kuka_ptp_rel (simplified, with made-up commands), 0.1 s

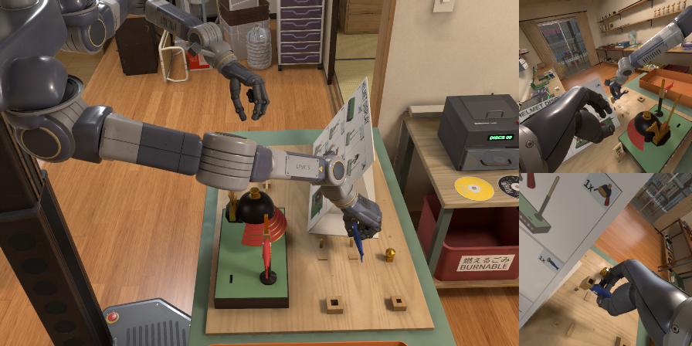R joints 17 78 -123 43 78 -36 56, 680 -186 108, -9 4 -100, 98 -18 -10, 13, tips 15 32 124, 24 60 125, 7 60 125, -10 42 57, -22 42 52. L joints 60 86 -101 111 88 -24 24, 464 65 330, -3 -49 -87, -83 49 -25, 19, tips 15 -30 125, 24 -63 125, 6 -63 126, -10 -40 66, -21 -39 60. Torso joints 716. Base. Camera 310 -951 975, 13 77 -63, 98 -19 -3

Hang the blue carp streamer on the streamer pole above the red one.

R: PTP_REL {A1 2.09, A2 2.85, A3 1.07, A4 4.01, A5 -0.20, A6 -2.00, A7 0.52}
R: GRIP(0.0)
R: SET_ring({ring_x -1.0, ring_y 0.7, ring_z -0.5})
L: GRIP(18.9)
